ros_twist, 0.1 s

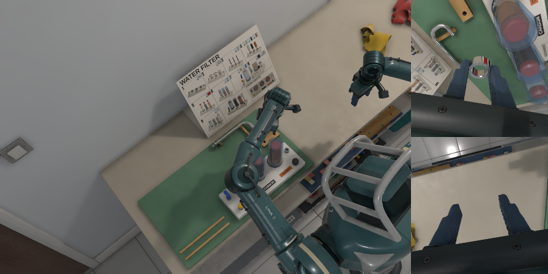R 361 -360 1062, 0 0 -100, 0 100 0, 54. L 505 -18 1057, 16 18 -97, -73 69 0, 29. Base. Camera -45 462 2393, 44 -20 -88, -62 -78 -13

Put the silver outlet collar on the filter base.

right_twist: {linear: {x: 0.000, y: 0.000, z: 0.000}, angular: {x: 0.00, y: 0.00, z: 0.00}}
right_gripper: {position: 0.054}
left_twist: {linear: {x: -0.062, y: -0.068, z: 0.036}, angular: {x: 0.00, y: -0.01, z: 0.75}}
left_gripper: {position: 0.000}
cmd_vel: {linear: {x: 0.000, y: 0.000}, angular: {z: 0.00}}
